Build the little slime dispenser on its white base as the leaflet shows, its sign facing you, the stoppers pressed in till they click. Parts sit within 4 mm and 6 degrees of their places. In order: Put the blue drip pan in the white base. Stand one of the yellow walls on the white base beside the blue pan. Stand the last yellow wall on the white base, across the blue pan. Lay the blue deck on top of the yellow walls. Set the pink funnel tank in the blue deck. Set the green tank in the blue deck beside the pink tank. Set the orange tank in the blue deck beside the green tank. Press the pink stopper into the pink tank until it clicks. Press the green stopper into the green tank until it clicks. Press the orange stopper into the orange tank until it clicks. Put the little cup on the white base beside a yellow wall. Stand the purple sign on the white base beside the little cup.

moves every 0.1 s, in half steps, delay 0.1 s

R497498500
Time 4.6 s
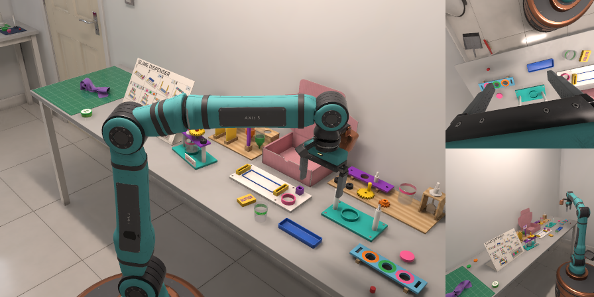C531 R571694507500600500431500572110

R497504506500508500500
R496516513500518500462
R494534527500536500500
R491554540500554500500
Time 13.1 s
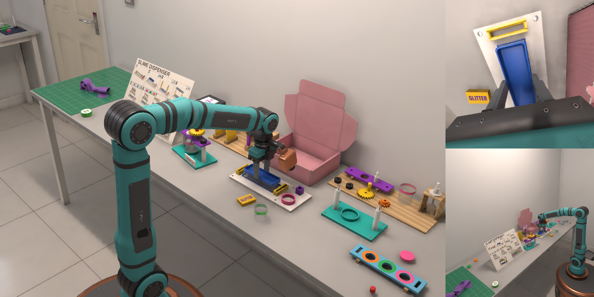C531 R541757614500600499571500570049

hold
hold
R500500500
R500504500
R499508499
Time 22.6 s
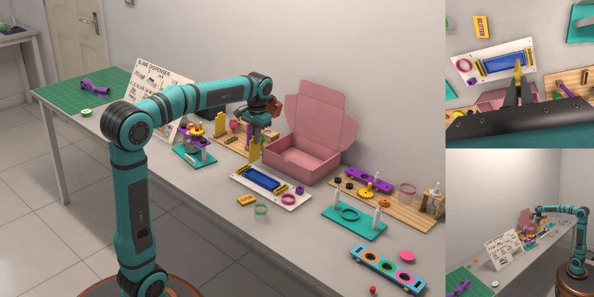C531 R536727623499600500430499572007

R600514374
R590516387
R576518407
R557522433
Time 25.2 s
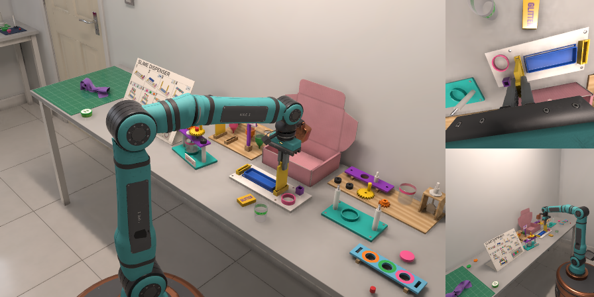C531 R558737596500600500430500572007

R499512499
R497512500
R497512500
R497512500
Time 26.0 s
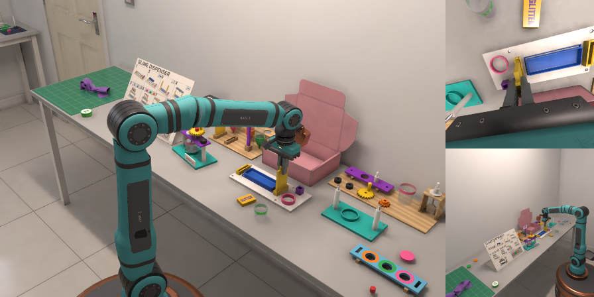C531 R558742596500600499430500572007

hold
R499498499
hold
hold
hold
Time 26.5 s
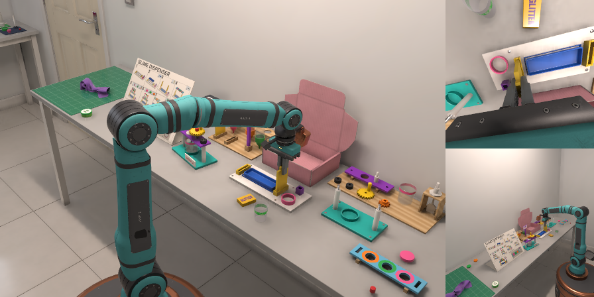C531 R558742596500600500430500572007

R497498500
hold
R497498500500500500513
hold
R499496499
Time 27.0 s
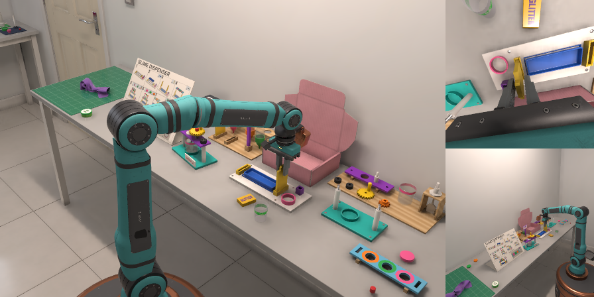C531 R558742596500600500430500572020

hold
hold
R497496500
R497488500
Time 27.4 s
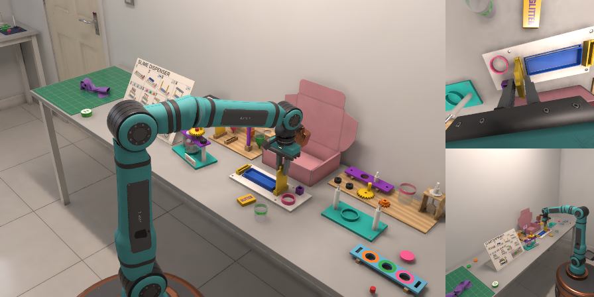C531 R558742596500600500430500572020

R497470500
R497446500
R497424500
R493406510
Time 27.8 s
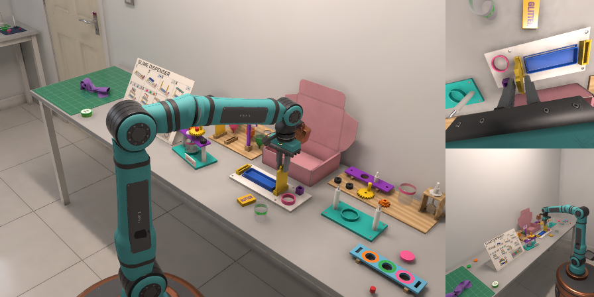C531 R558737596500600500430500572020

R482392530
R468392558
R449408593
R434434620
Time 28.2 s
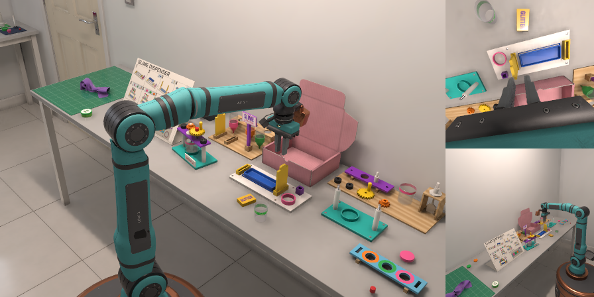C531 R555721602500600500430500572020

R423464640
R420484648500500500508
R417496651
R417500651
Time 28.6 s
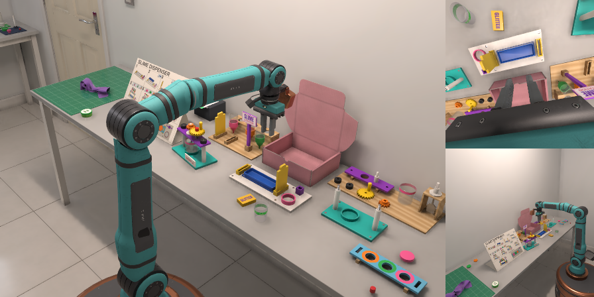C531 R543714624500600499430501572028

R416502653
R416504653
R416504653
R416506653
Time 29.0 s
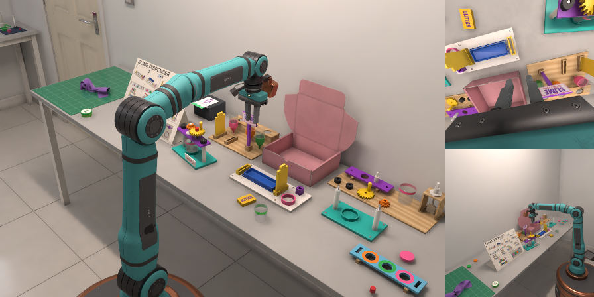C531 R530715648500600499430501572028

R419504653
R419506652
R419506652
R419510650
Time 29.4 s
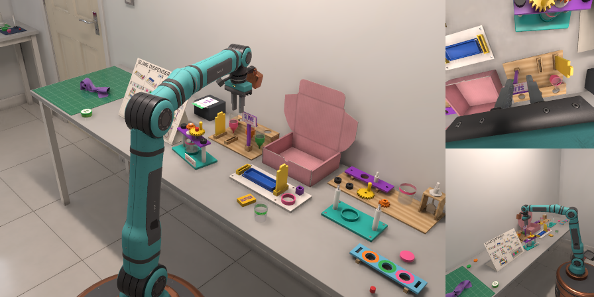C531 R517716673501600499430501572028

R420516645
R427526633
R442538608
R459546577
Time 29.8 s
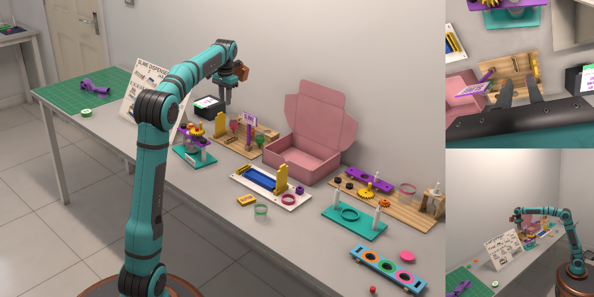C531 R505719697501600499430501572028

R477546544
R489538520503500500500
R494526506
R499514499
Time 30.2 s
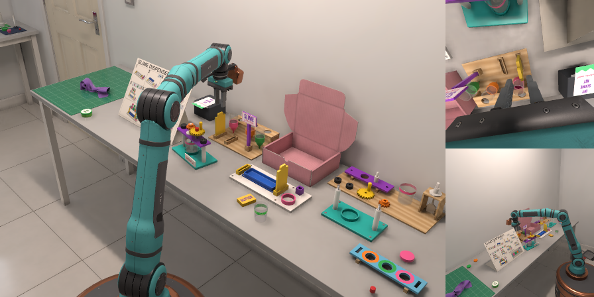C531 R500726705500600499430501572028

R500506497
hold
hold
hold
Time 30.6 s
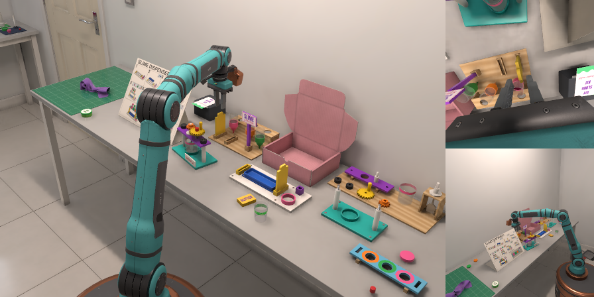C531 R500728705500600500430500572028

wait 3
R501496496
hold
hold
R501496496
hold
hold
R500518497
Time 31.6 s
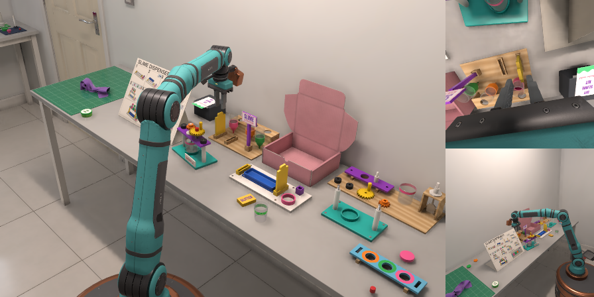C531 R501728705500600500430500572028

R500540497
R500562497
R500568497
R500560497
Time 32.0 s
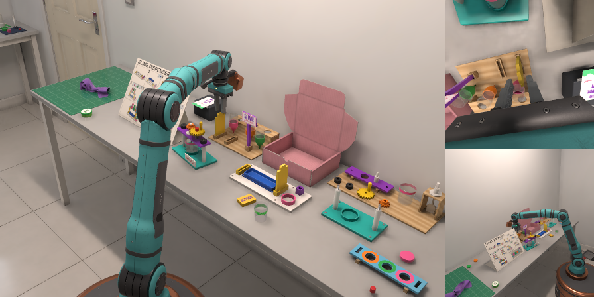C531 R501734705500600500430500572028

R500548497
R500530497
R500516497
hold
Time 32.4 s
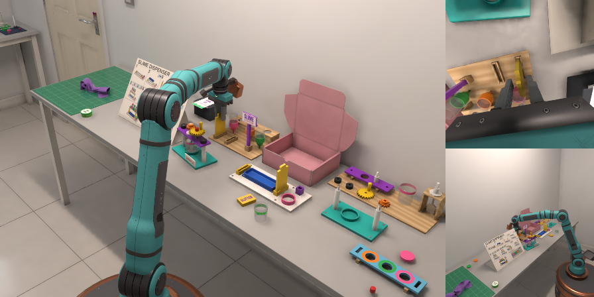C531 R501742704500600500430500572028

hold
R499498499
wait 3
R500496497501500501472
hold
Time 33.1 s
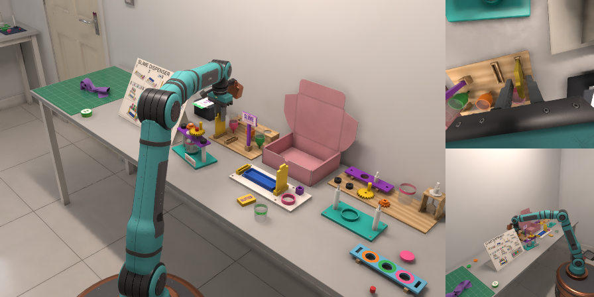C531 R501743705500600500430500572028

hold
R500498497500500500500
R500494497
R500478497
R500454497
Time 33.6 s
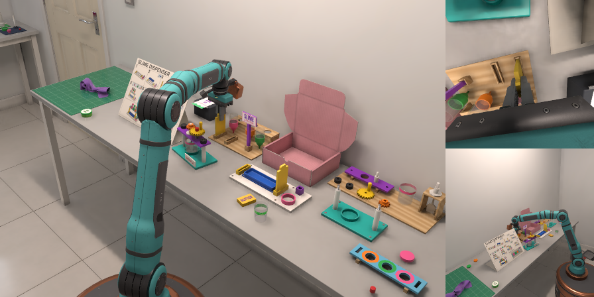C531 R501743705500600500430500572007

R501418493
R504390484
R511374466
R518374442
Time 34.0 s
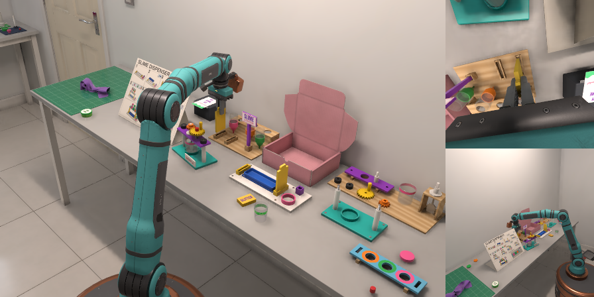C531 R501733704500600500430500572007

R529398408
R538428378
R546468355
R548498345
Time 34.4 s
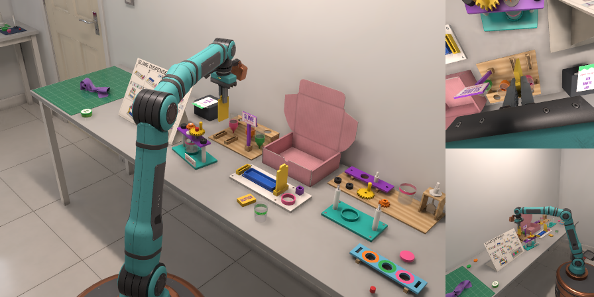C531 R505716692500600500430500572007

R549518341
R549528338
R549532338
R549534341
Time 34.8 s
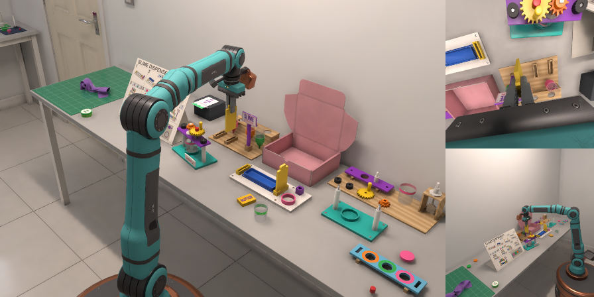C531 R513717667500600501430499572007

R548542348
R544548358
R535554384
R527556412
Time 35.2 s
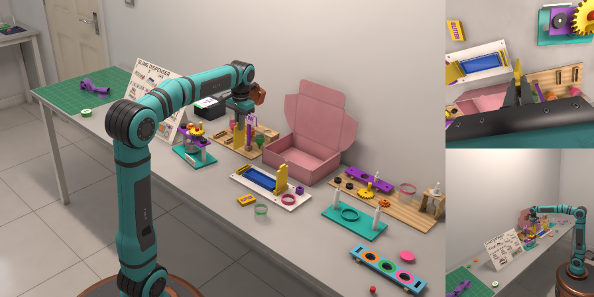C531 R521724642500600501430499572007

R518554447
R508546472
R501532490
R499518496
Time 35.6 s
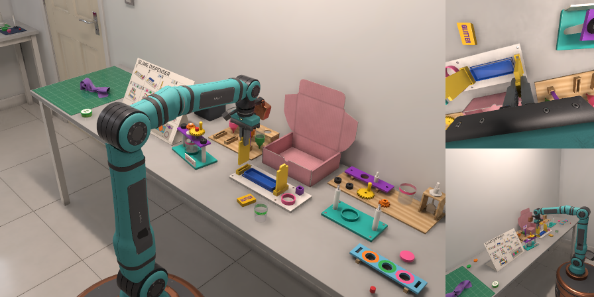C531 R524733631500600500430500572007

hold
hold
hold
hold
hold
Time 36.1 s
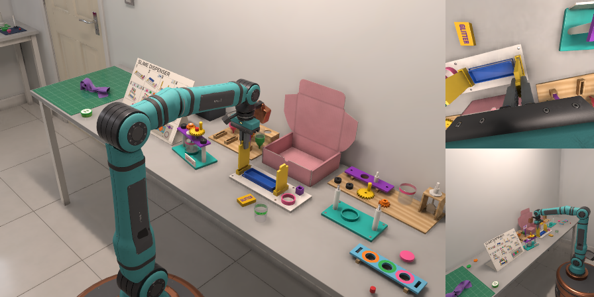C531 R524735631500600500430500572007

hold
R497498500
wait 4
R499502499
R499508499
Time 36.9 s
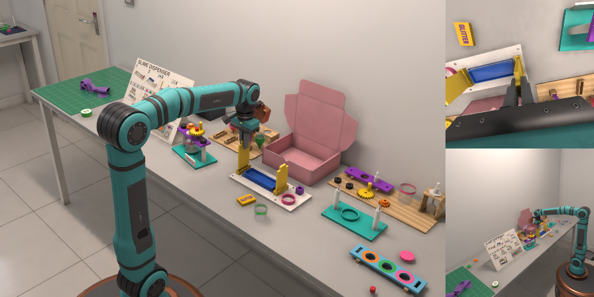C531 R524735631500600500430500572007

R499512499
R499512499
R500512500
R500512500
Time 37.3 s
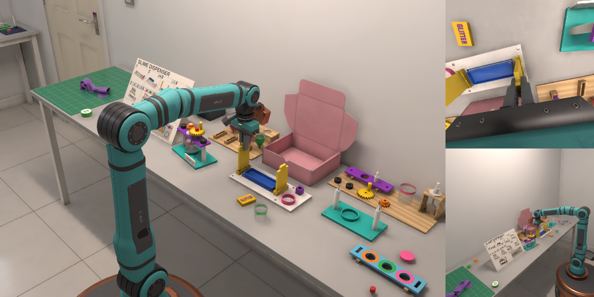C531 R524738631500600500430500572007

R499512499
R499512499
R499510499
R499510499
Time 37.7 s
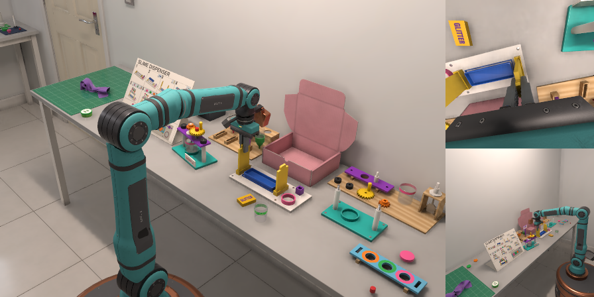C531 R524740631500600500430500572007

R499512499
R499512499
R499510499
hold
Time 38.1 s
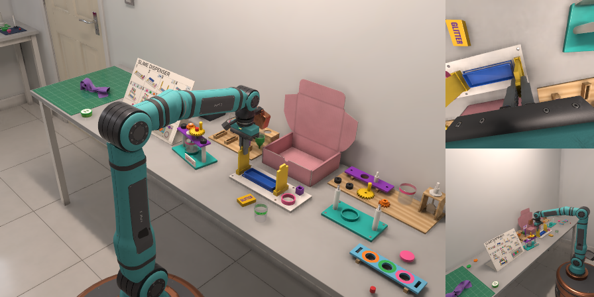C531 R524742631500600500430500572007

hold
R499498499
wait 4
R499498499500500500513
R499500499
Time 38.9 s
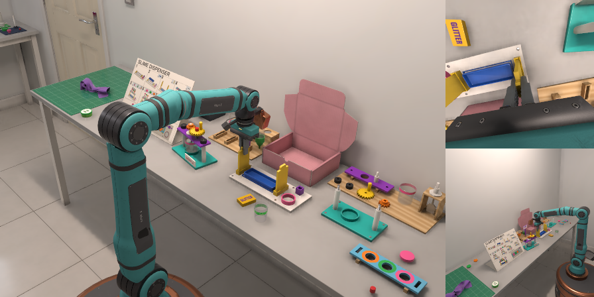C531 R524742631500600500430500572007

hold
R500500500
hold
hold
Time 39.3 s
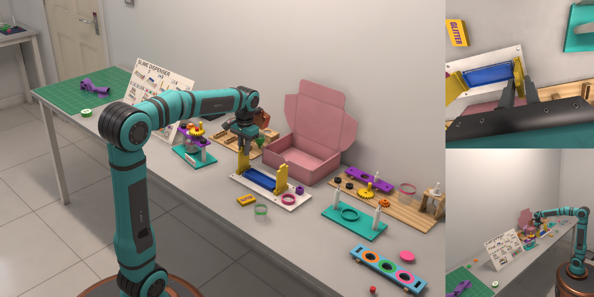C531 R524742631500600500430500572020

R499488499
R499470499
R499446499
R500424497
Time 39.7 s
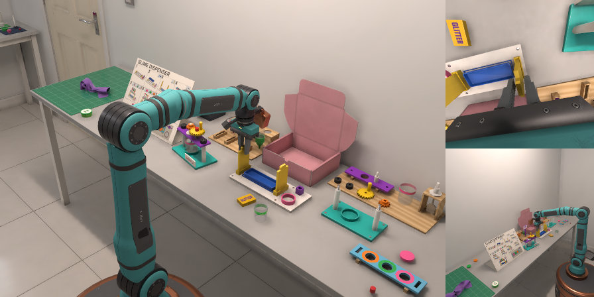C531 R524740631500600500430500572020

R504410490500496500500
R515398476500492500500
R534404452500484500500
R557424424500476500500
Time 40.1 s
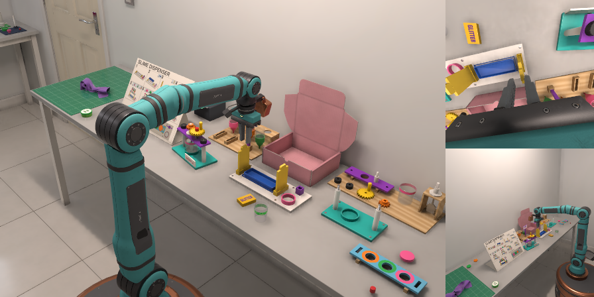C531 R525726629500600500428500570020

R576454400500468500500
R591484382500462500500
R596508374500458500540
R598522369499456498540
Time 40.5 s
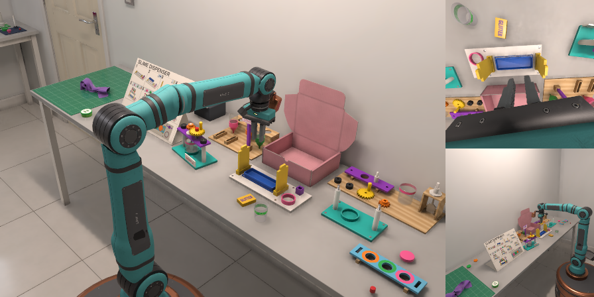C531 R538719614500600501417499556020

R598530367499456498540
R599532369499456498536
R600534369497458499500
R599536369497458499500
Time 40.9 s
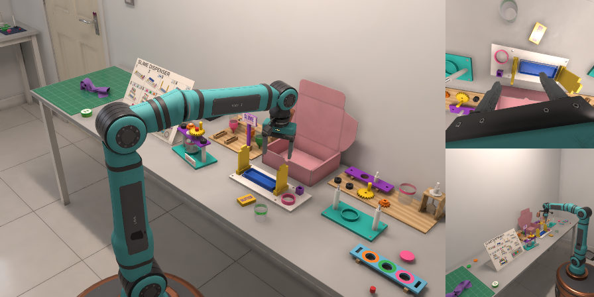C531 R554723593500600501406499534080

R598536369497458499500
R600536368499456498500
R599534370500456498500
R599534370498456498500
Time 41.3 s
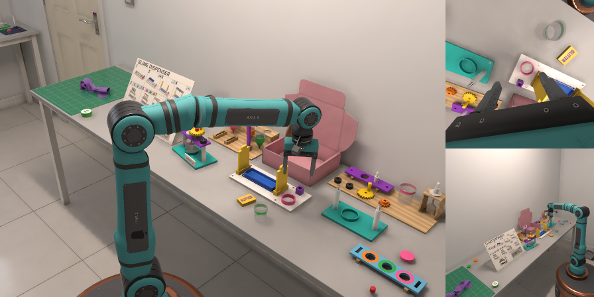C531 R570729572500600501401500510080

R599534371498456498500
R599534369498456500500
R599534369498458500500
R600534369498458500500
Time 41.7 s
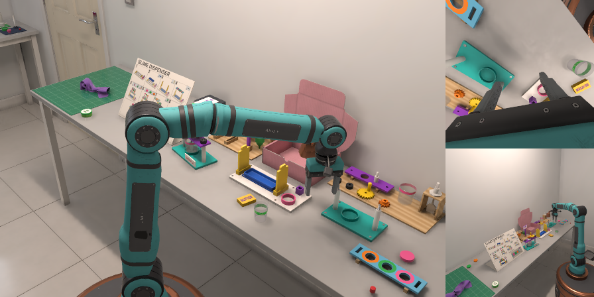C531 R586735551500600501401500486080

R598536369498458498500
R599534371499456498500
R600534371499456498500
R599534370498456499500
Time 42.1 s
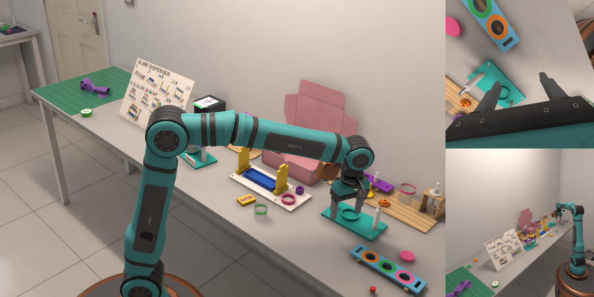C531 R603740530500600501407500462080

R598536373498458499500
R593538377498460499500
R585536390498464499500
R570534407498470499500
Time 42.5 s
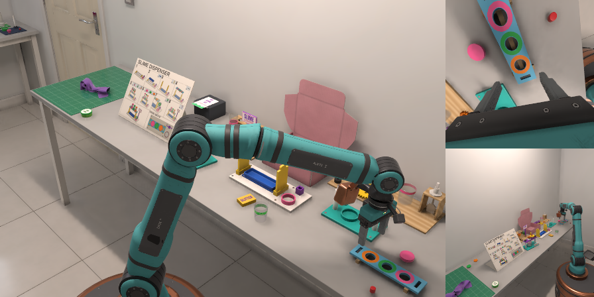C531 R618746510500600501419500442080

R553532430498476499500
R533532457
R517526478499492499500
R505520491
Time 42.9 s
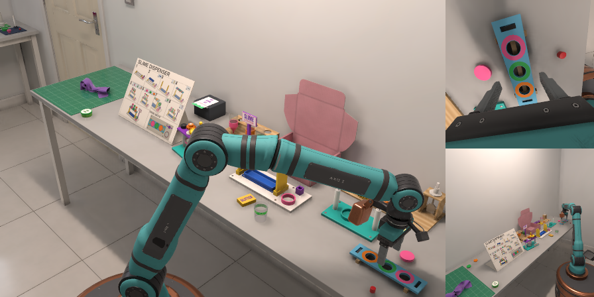C531 R627752498500600501427500432080

R500512497
hold
hold
hold
